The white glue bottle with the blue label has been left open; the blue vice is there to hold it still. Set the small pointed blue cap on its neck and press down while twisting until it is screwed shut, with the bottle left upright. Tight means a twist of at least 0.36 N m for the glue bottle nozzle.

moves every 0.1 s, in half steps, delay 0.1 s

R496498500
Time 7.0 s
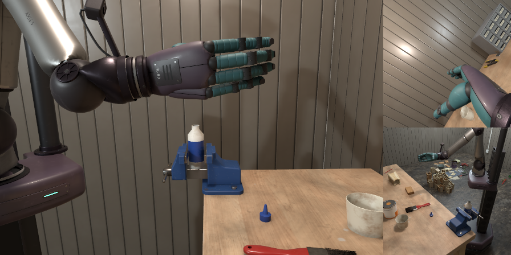C512 R520495359577489562562496422096t515488623i521606624m504606625r487607622l472604602e415448394

hold
Ri501500500r500489501l500498501
Ri502500500m501500500r500458494l502476507
Rm502500500r502436467l506446496
Rm502500500r503448447l507438468
Ri501500500r502475456l504461454
Rl502488462
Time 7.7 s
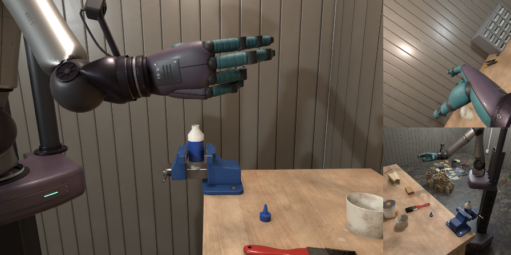C512 R520495359577489562562496422096t515488623i523606624m506606625r489543592l477551599e415448394

hold
Rt500501500i500499500m500499500r500501495l501500494
R498502502496500498500t500512501i500485501m500488500
R501506506492500499500i500485501l500500499
R503514514482500498500t500515501i500487500m500488500
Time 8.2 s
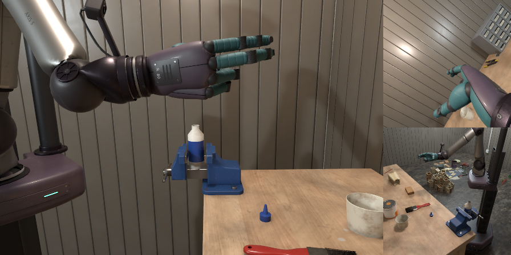C512 R520495359578489562562496422096t515489623i524604625m506606625r490540568l479539560e415448394

R508522523470500499500t500513500i500489500m500488500
R516534537453500497500t500514500i500488500m500488500
R521546548441502496500t500513500i500488500m500488500
R526556558429502495500t500505500i500495500m500489500
R529562563421502496500t500503500i500497500m500495500
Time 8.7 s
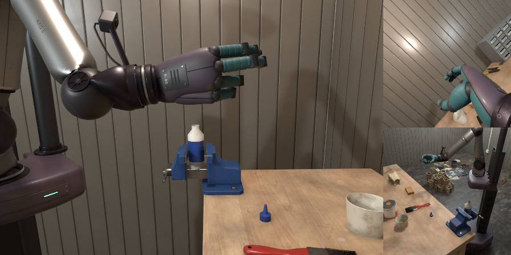C512 R522500363577499563562481424057t515511624i524581625m506585625r490540567l479539560e419449395

R531566567417502496500t500502500m500496500e550524537
R531568569415502497500i500498500r500500499
R532568573415500495500t501511498i500493499m500494498r500500497l500500498
R532568573415500495500t500504500i500497500m500497500r500500499l500500499
R532570573415500495500t500499500i500501500m500501500l501500500
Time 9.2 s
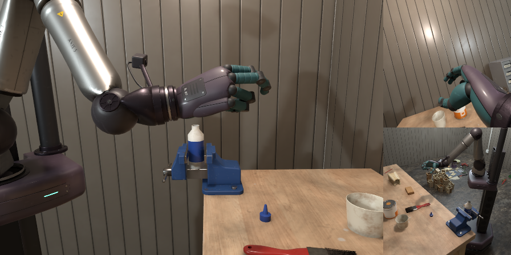C512 R529515377579533552560440447042t515518624i524575625m506575625r490540566l479539559e428453402

R532572573415502497500r500500501e539534566
R532574573418500500500r500500501l500500501e533536571
R531576571422498506500t500499500e528536574
R529580565433496515500
R528586559443494528500
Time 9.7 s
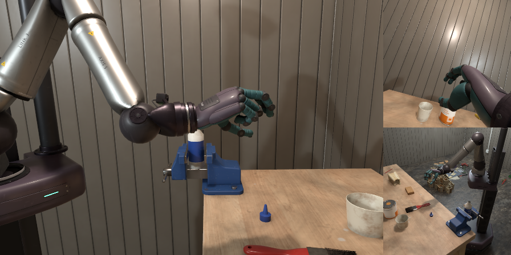C512 R536529389579553530559421484043t515518624i524576625m506576625r490540566l479539559e436460414

R528592555456492543500
R529598551468492556500
R529604547476492565500e513514509
R529606543481492572500e523514492
R526600538483494570500
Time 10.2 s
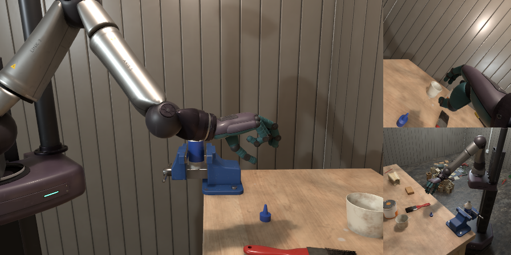C512 R542551401558581511579441514043t515518624i524576625m506576625r490540566l478539560e438464421

R523586530484496562500
R521574524485496554500e541524472
R518566522489496547500e546538495
R518562522490496543500e549554523
R514554519492498537500e542556536
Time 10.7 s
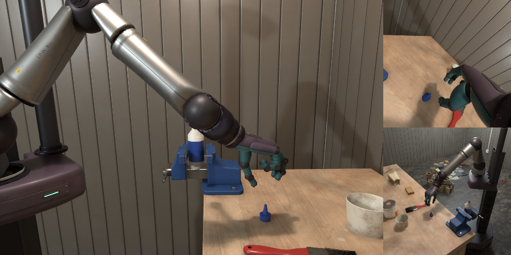C512 R545570407519598504596481522043t515518624i524576625m506576625r490540566l478539560e445468416

R507542513493498529500
R503524508
R498512502497500508500
hold
hold
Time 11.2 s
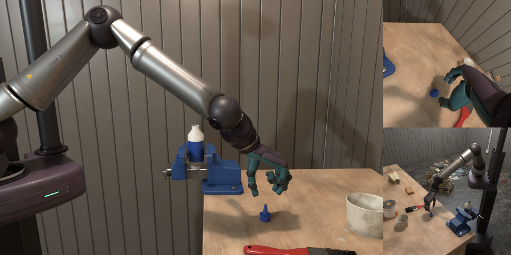C512 R547578409501600500597499524043t515518624i524576625m506576625r490540566l478539560e451476422

R498498500
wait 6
R496498500
R494496501
hold
hold
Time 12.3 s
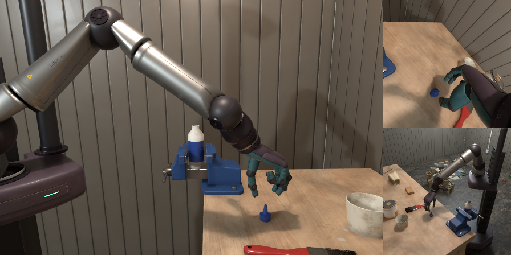C512 R547578410500600500597500524043t515518624i524576625m506576625r490540566l478539560e451476422

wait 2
R496508500
R496520500
R496542502
R498558502
R496568504
